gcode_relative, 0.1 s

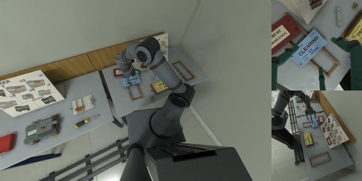R 514 120 104, 17 -26 -95, 12 -95 28, 128. Base. Camera 4 161 807, 47 -6 -88, -13 -99 0

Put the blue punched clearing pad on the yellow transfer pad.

G91 G1 X7.3 Y2.4 Z-2.7 A-5.2 B1.2 C-0.3 S128.0
